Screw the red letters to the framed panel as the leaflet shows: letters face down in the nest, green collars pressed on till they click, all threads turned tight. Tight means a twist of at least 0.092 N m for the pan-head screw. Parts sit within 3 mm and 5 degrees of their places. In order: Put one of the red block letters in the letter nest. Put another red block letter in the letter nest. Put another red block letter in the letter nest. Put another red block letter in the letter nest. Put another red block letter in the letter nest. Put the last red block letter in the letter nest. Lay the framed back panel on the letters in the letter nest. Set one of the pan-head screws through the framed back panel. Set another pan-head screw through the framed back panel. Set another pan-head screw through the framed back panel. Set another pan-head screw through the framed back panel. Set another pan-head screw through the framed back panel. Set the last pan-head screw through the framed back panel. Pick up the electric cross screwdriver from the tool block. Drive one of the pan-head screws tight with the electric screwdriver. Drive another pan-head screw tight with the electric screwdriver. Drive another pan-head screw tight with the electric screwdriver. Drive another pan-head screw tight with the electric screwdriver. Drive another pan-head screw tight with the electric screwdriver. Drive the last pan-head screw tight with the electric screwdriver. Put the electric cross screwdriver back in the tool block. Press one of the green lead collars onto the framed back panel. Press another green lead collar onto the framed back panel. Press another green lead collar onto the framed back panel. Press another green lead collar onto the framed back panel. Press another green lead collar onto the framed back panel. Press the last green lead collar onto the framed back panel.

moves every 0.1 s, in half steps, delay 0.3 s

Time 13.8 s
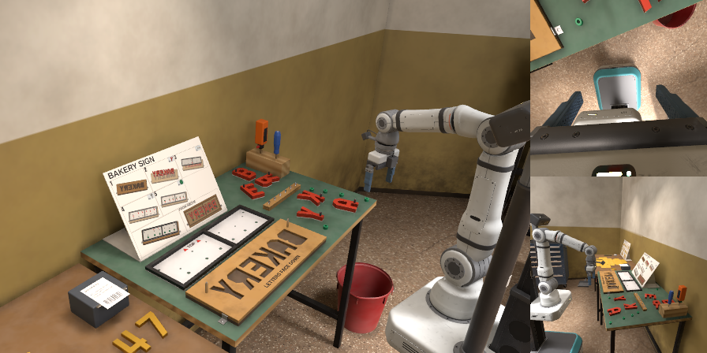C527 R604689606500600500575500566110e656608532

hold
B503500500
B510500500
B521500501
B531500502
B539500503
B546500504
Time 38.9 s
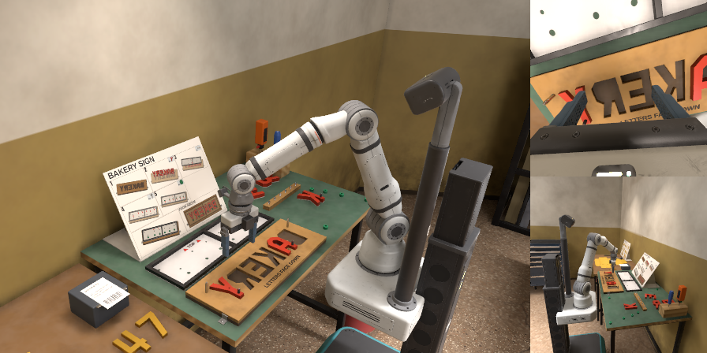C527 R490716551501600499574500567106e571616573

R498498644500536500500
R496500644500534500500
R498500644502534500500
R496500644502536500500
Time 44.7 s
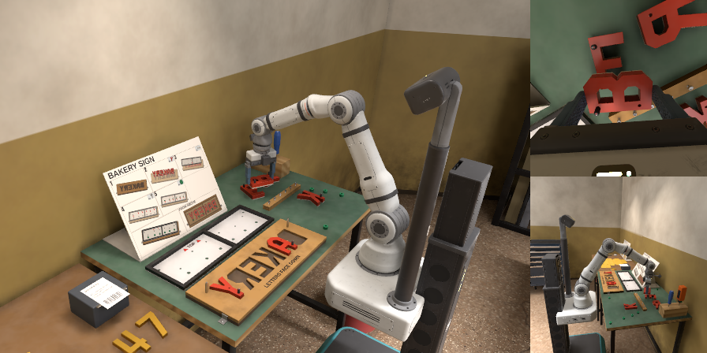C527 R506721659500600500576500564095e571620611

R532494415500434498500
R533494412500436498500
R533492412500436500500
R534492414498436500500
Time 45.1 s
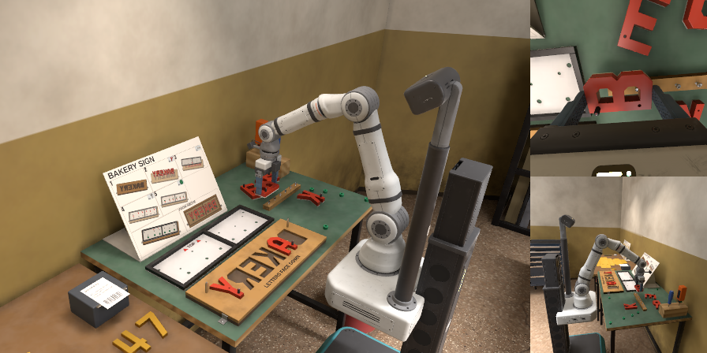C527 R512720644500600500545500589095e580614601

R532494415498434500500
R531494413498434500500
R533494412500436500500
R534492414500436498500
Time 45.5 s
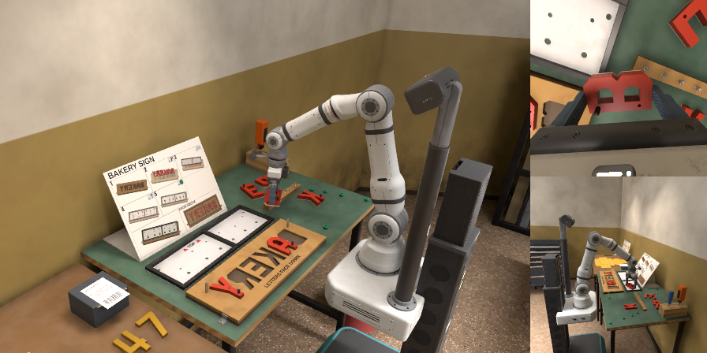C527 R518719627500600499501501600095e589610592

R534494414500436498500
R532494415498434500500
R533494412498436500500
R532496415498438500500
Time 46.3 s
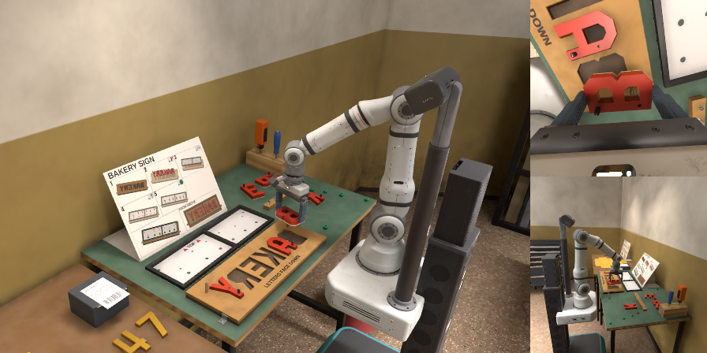C527 R532717593501600500423501563095e609608581

R501546496500498500500
R500526500
hold
hold
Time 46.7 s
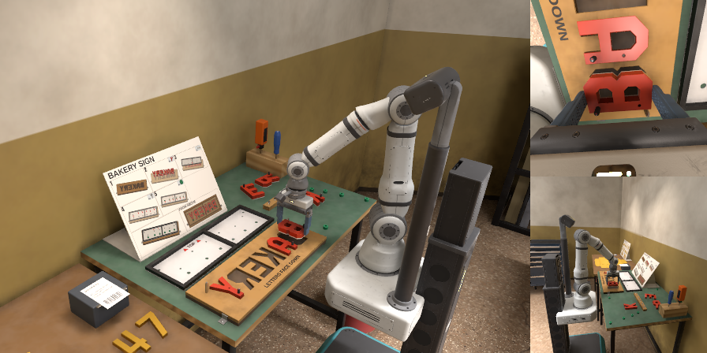C527 R533727589501600500416501555095e603608582

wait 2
R500502500
R500504500
R500508500
R500508502
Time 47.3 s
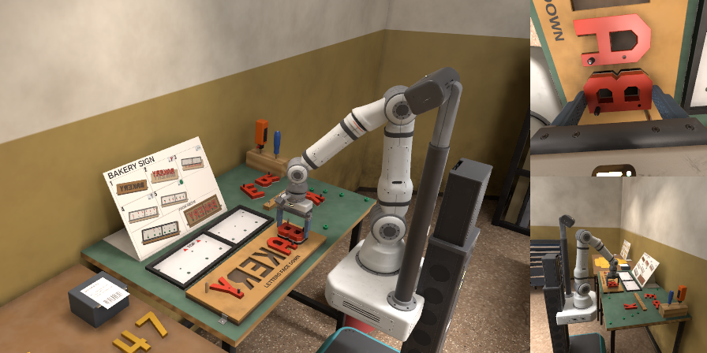C527 R533729589501600499417501555095e602608582

R500510502
R500508500
R500510500
R500508500
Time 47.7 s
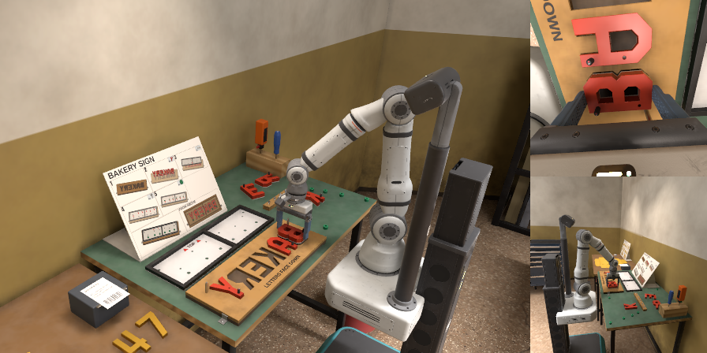C527 R533730589501600499417501555095e601608582

R500510500
R500510500
R500508500
hold
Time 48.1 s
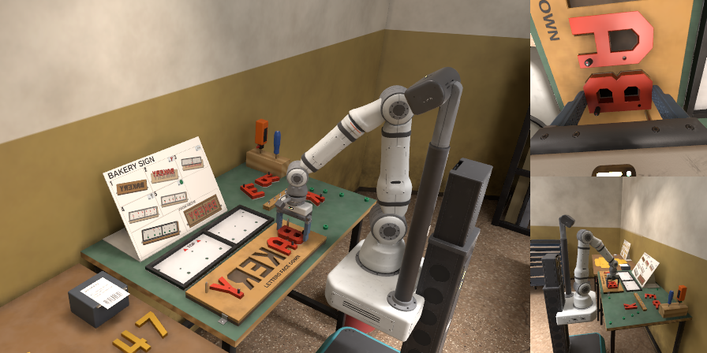C527 R533732589501600499417501555095e599608582

hold
hold
R500502500500500500511
hold
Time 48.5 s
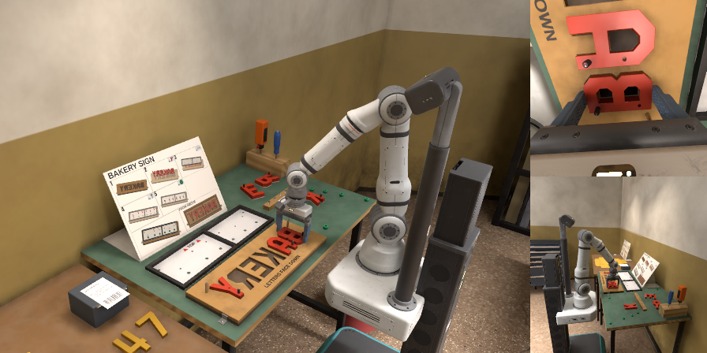C527 R533733589501600500417501555095e598608582

hold
hold
hold
hold
R500476500
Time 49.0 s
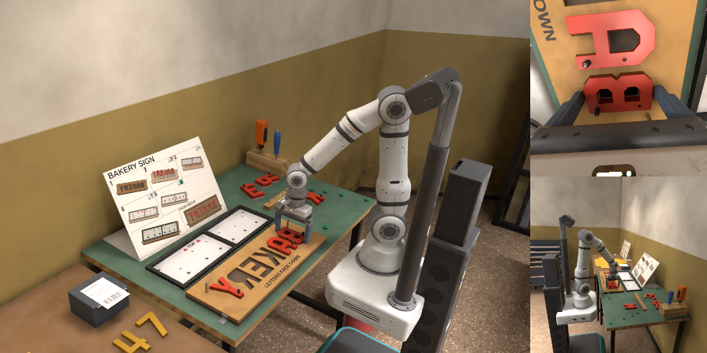C527 R533734589501600500417501555106e598608582

R501452504500500500504
R510428524
R518424553
R528444588
R536472615
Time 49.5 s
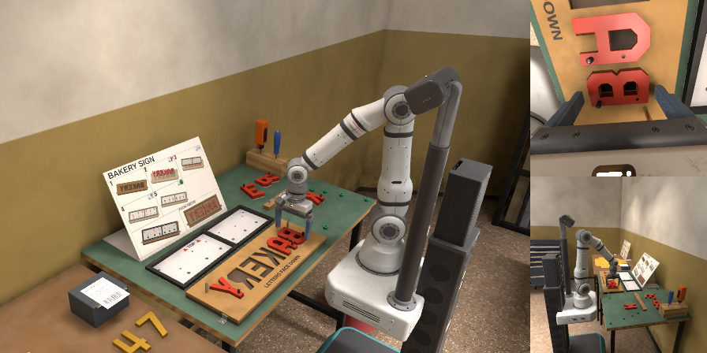C527 R534723592501600500417501555110e605608582

R539494628
R540500632
R542502632
R543502634502502500500
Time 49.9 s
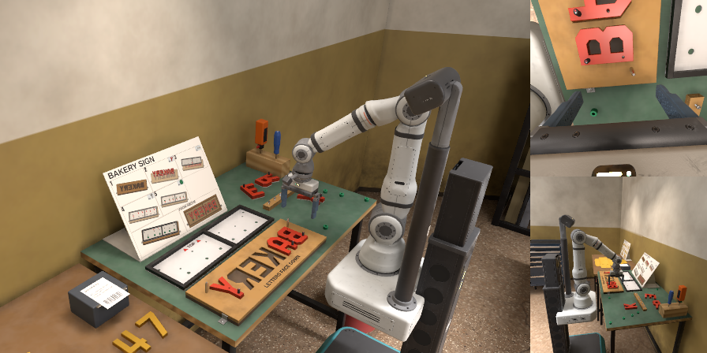C527 R540718611500600499417501555110e611608580

R543502634
R543500634
R543500634
R542504630
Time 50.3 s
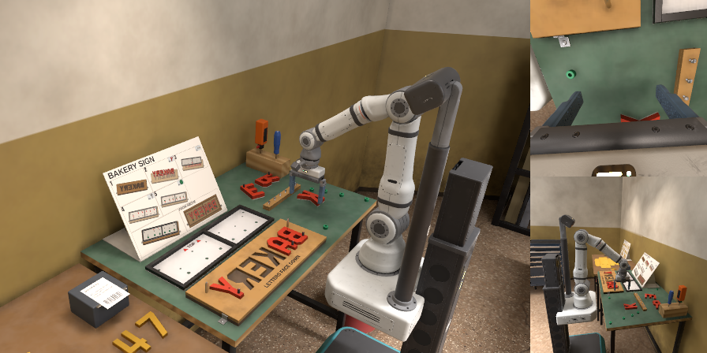C527 R548718637500600498417501556110e606608585

R535522611
R527540584
R517548545
R506544519
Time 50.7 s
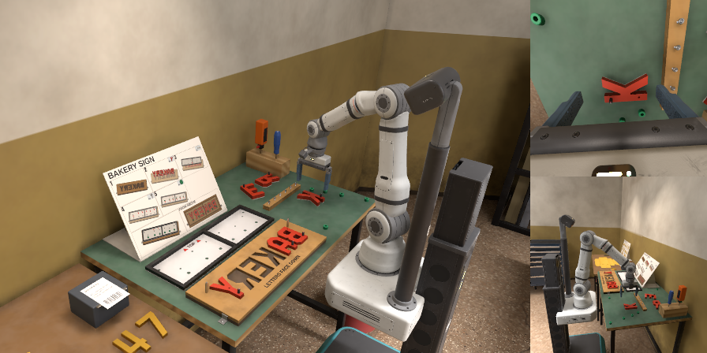C527 R556719662500600498417501556110e599610598

R500528502
R500512500
R500502500
hold
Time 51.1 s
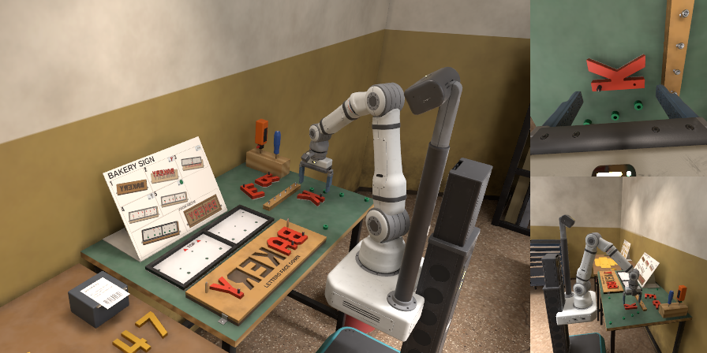C527 R558727668500600499417501556110e596612605

hold
R500520500500502502500
R502538498502504502500
R502548500
R502540500
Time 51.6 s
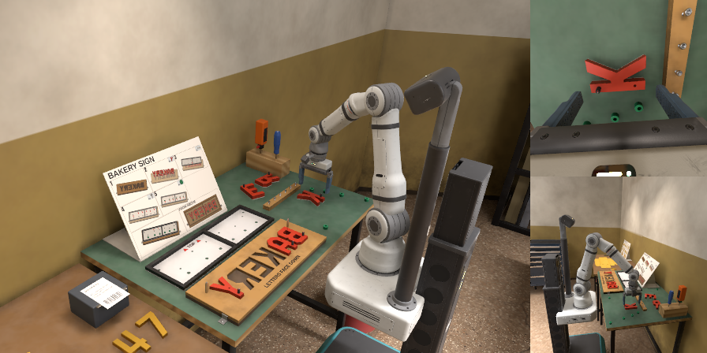C527 R558727668500600499417501556110e596612606

R502524500
hold
hold
R498500500500500500475
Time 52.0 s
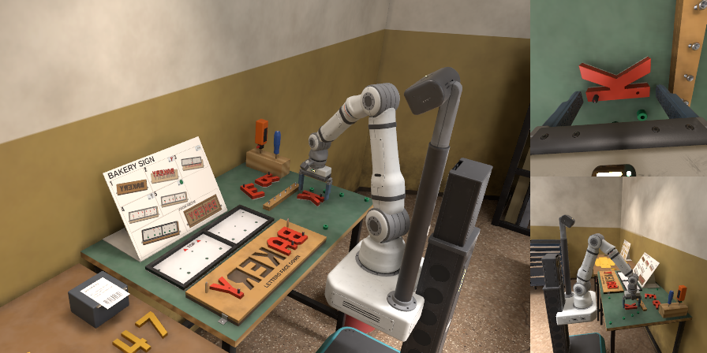C527 R558736668500600500418500557110e593613610

hold
R500500500
hold
hold
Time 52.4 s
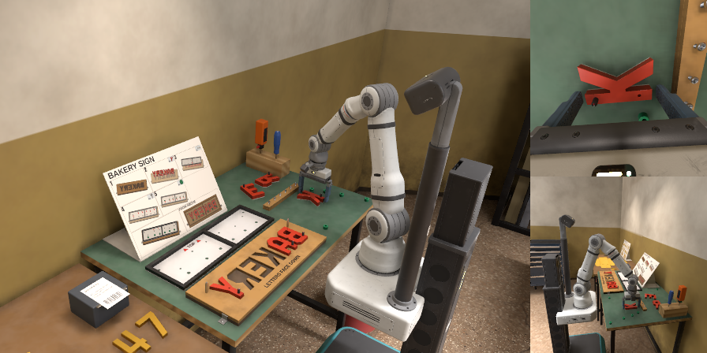C527 R558737668500600500418500557102e593613610

hold
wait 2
R500474500
R497446495
R489422470
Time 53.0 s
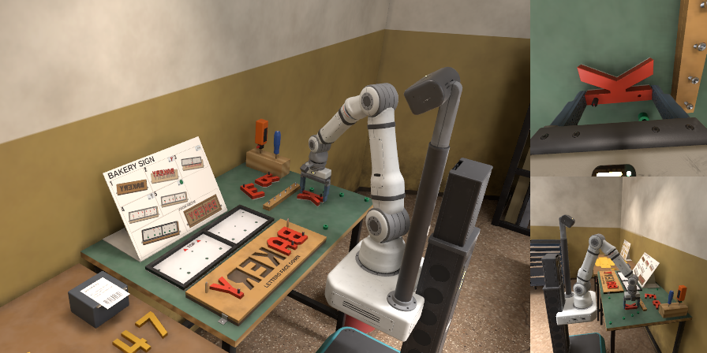C527 R558737668500600500418500557095e593613610

R476418440
R462440406
R450470380498498500500
R445492367
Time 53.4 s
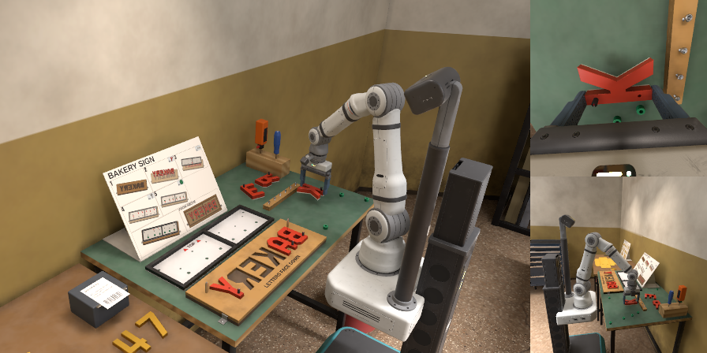C527 R556723663500600501418499557095e598610599

R444496363
R446496363
R444496363
R444496363
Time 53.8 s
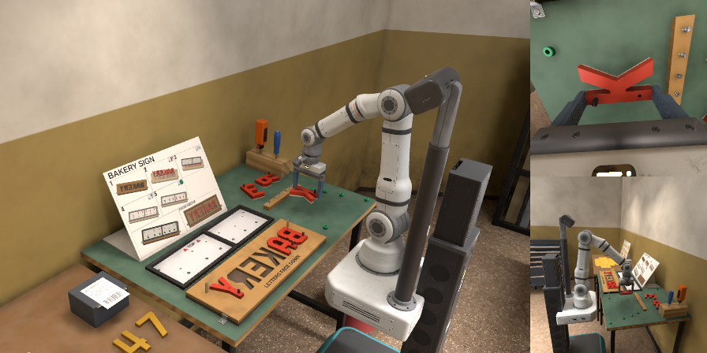C527 R546719638500600501418500557095e604608586

R444498363
R444498361498498500500
R444496361
R444496363
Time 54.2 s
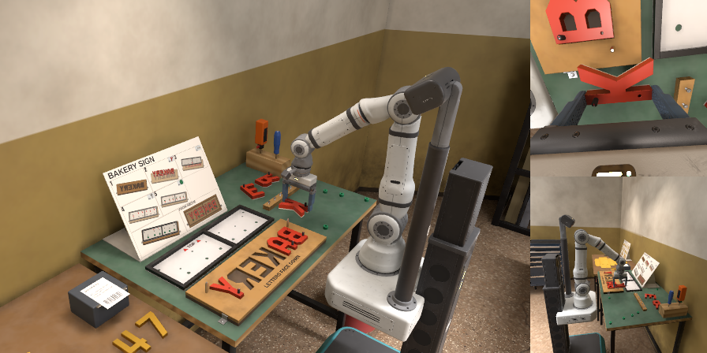C527 R534718607500600501418499557095e608608582

R444496363
R445500365
R449506374
R463528410
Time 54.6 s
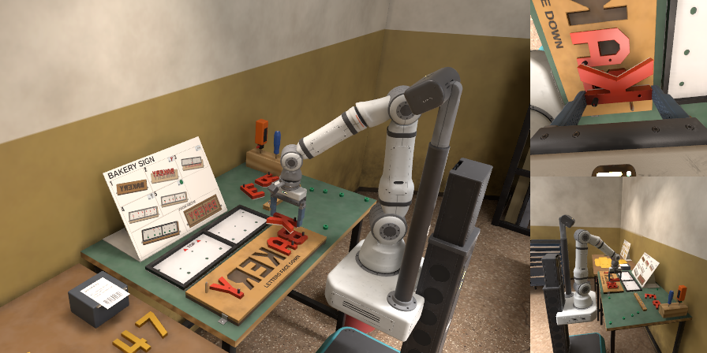C527 R523717579500600501417499556095e603608581

R478552448
R489560480
R496552493
R500530500
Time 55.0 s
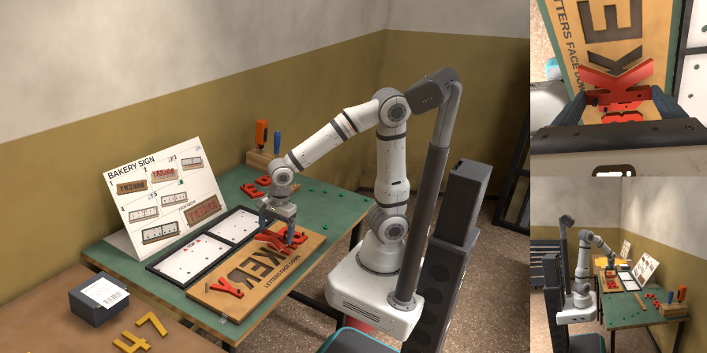C527 R517724563500600501417500556095e592609578

R500510500
R500500500
hold
hold
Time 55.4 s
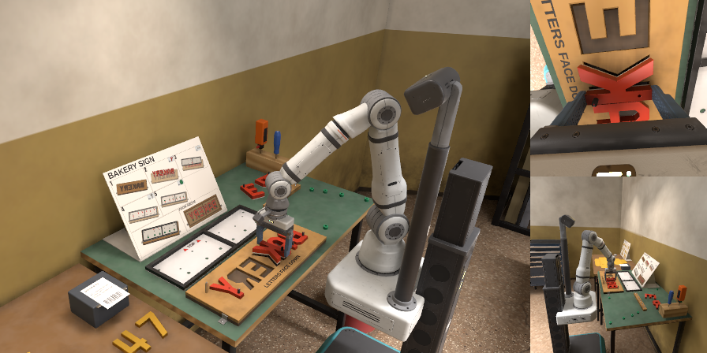C527 R517729563500600500417500556095e587610576

R500502500
R498506500
R498510500500498500500
R498510502
R500510502
R500510500
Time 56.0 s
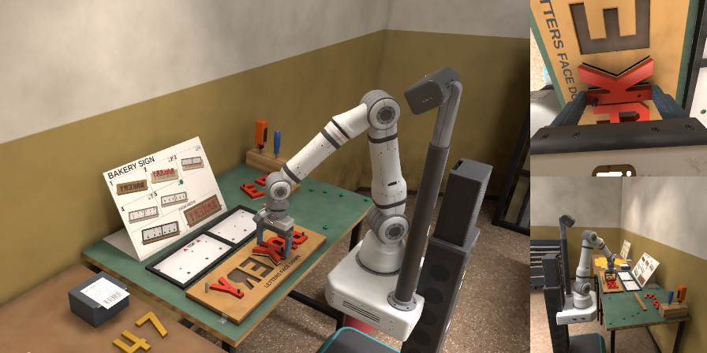C527 R516731563500600501417500556095e586611576

R500512500
R500512500
R500508500
hold
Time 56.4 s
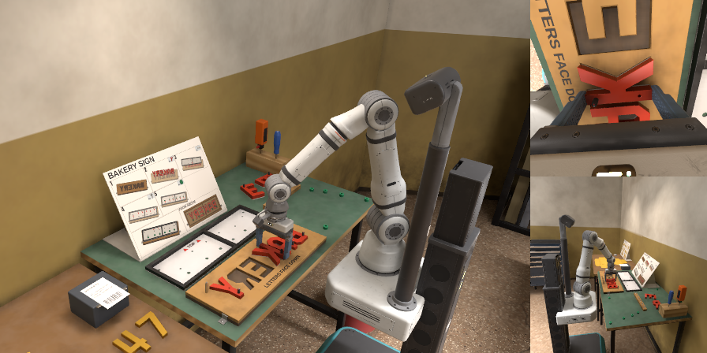C527 R516733563500600500417500555095e584611576

R500502500
hold
R500502500500500500511
hold
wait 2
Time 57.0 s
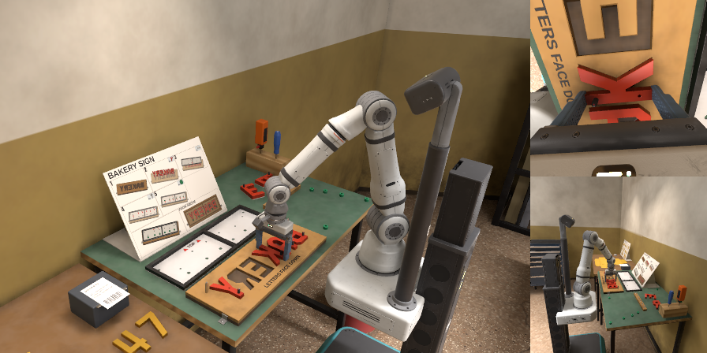C527 R516734563500600500417500555095e584611576

hold
hold
hold
hold
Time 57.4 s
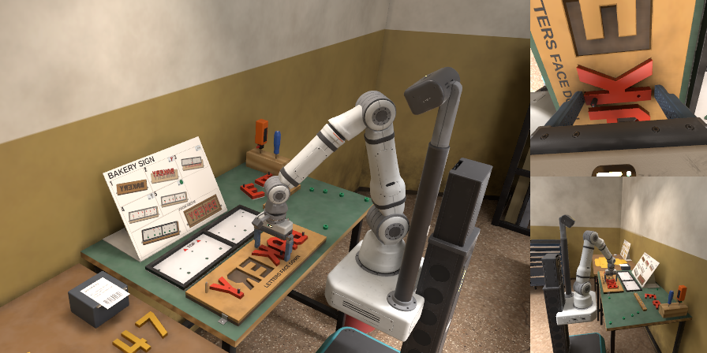C527 R516734563500600500417500555106e583611576

R502480500
R503456503500502500504
R498428525
R492422553500506500500
R482442590500510500500
R480472617500512500500
R477494632500514500500
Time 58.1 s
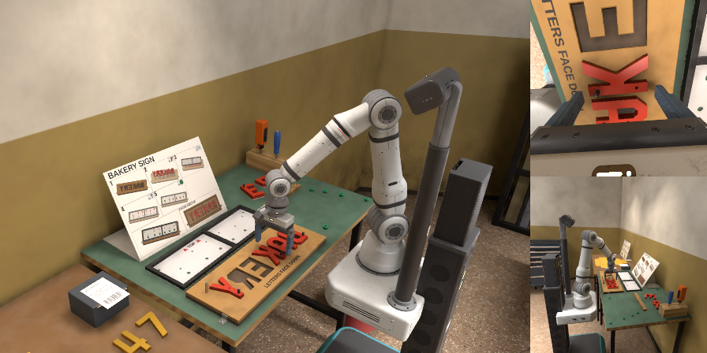C527 R516722568500600500418500557110e591609578

R475500635500514500500
R475502635502514500500
R476502637502514500500
R476500637502514502500
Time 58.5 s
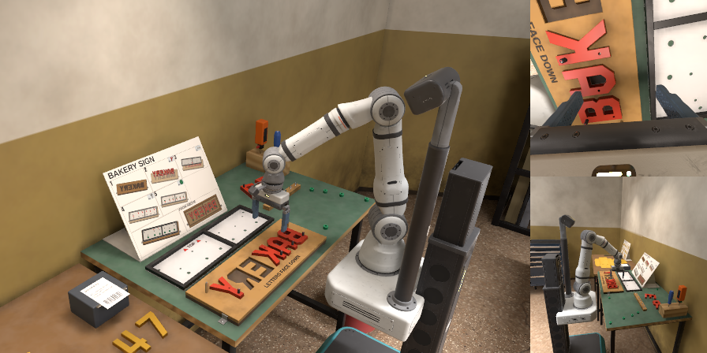C527 R512718589500600499423501563110e590610584

R476500637502516502500
R476502637502516500500
R476502637502514500500
R476502637502514500500
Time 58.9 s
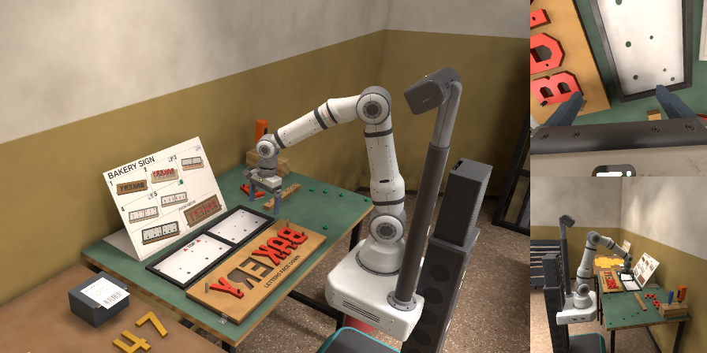C527 R506718620499600499430500572110e582612592

R476500637502514500500
R474502637502514500500
R475506633502514500500
R480522611502512500500
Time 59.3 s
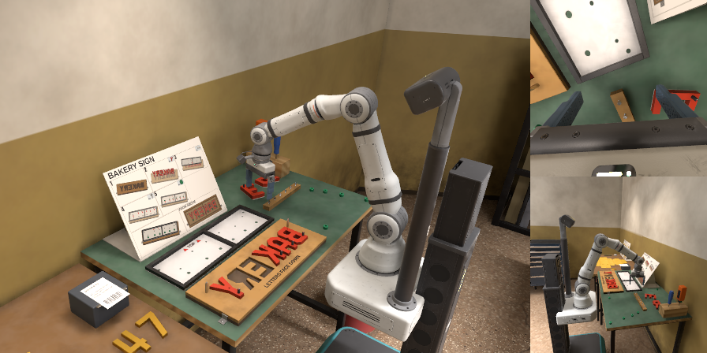C527 R502718643500600499437501578110e573618604

R484538584500508502500
R490546545500504502500
R496544517
R500528502
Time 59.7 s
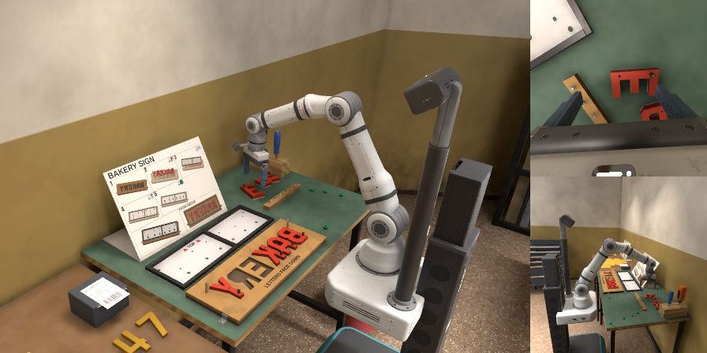C527 R497721668500600499444501583110e565626617

hold
R500500500
hold
hold
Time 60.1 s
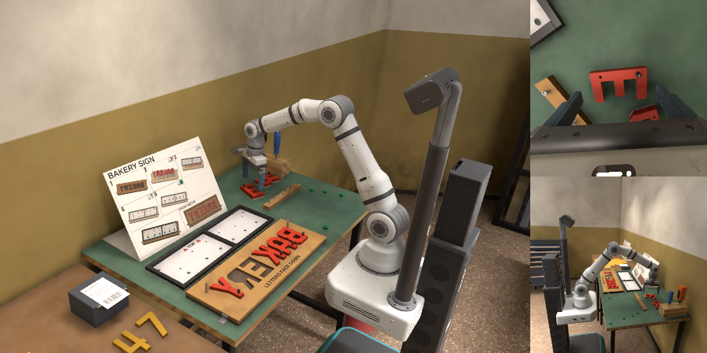C527 R496728672500600499445501583110e563629620

hold
R498518498
R495536497502498498500
R496546499
R498538498
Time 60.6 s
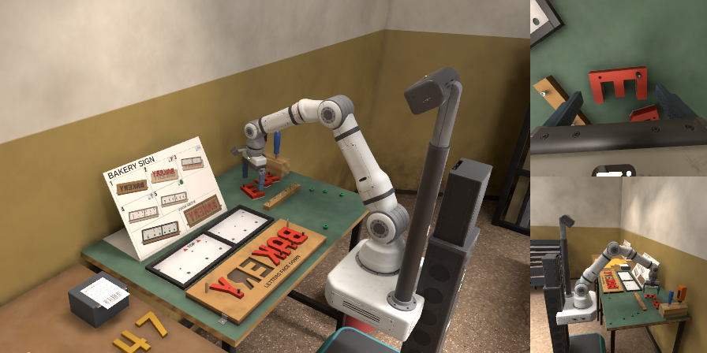C527 R496728672499600499445500583110e562629620

R500522500
hold
hold
R500500500500500500475
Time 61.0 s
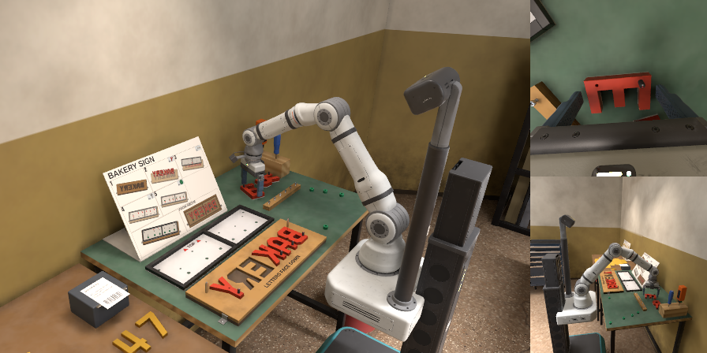C527 R496736671501600500444500583110e559631621

hold
hold
hold
hold
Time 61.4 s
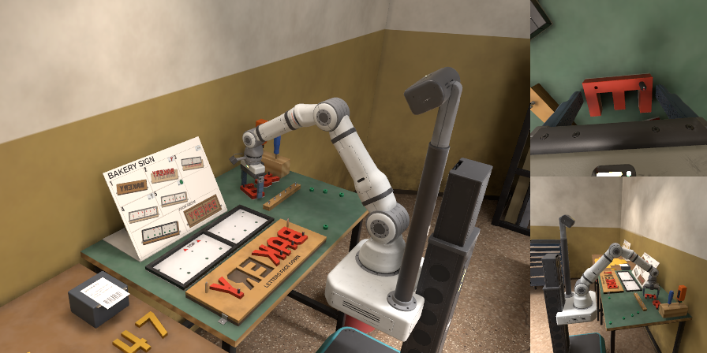C527 R496737671501600500444500583102e559632621

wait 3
R502476498
R502452491500506500500
R503434467500522502500
R504436438500538502500
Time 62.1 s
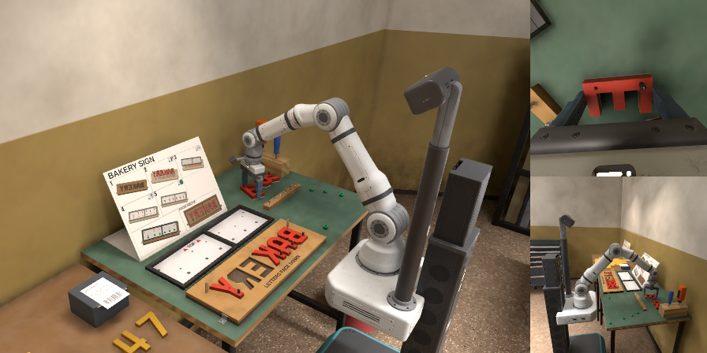C527 R496736671501600500444501583095e560631621

R507456412500552500500
R506476400500560500500
R507492396498566498500
R507494394498566500500
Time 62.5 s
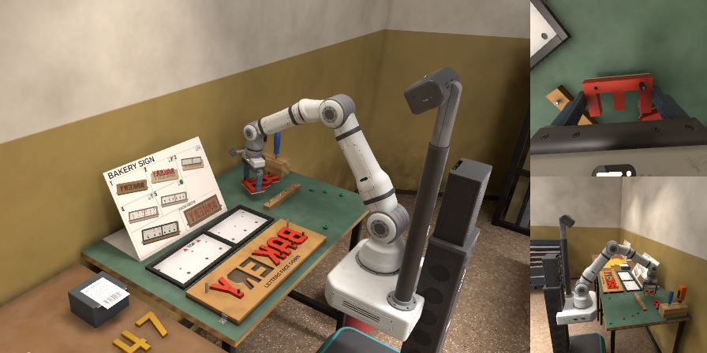C527 R496724661500600501465499594095e566624612

R507494396498566500500
R507494394498566500500
R507494394498566500500
R507494394498566500500
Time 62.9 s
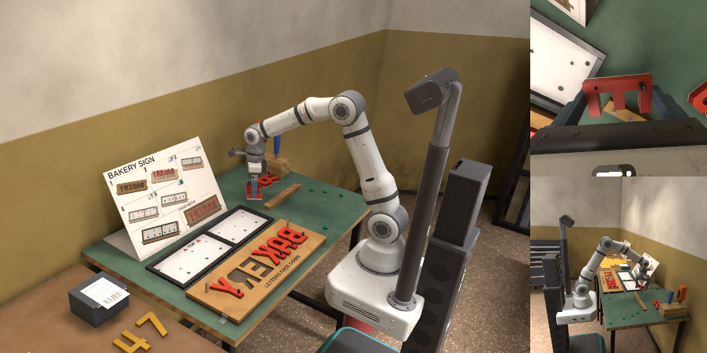C527 R498723642500600501504499600095e570618602

R509494395498566500500
R509494395498566500500
R507492396498566500500
R507492394498566500500
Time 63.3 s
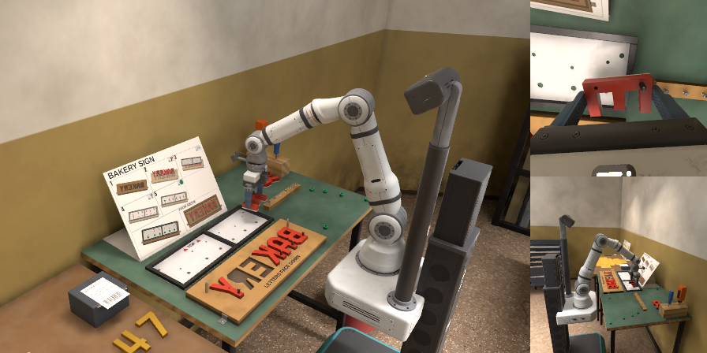C527 R499721618500600500553500585095e576615593

R507492394498566500500
R507494394498566500500
R505494396498568500500
R507494396498568498500
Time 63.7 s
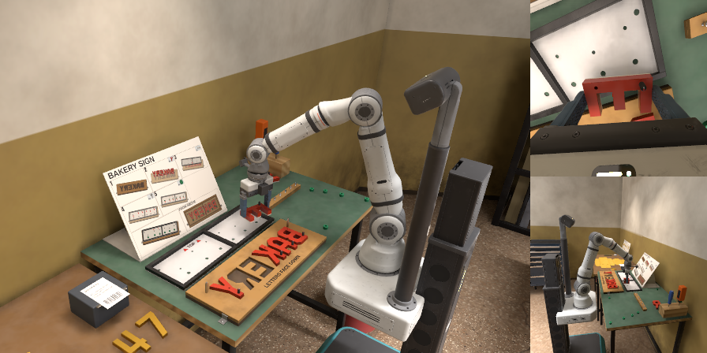C527 R501720600500600500582500557095e580612585

R507494394498566498500
R507494394498566500500
R507494394498566500500
R507492396498566500500
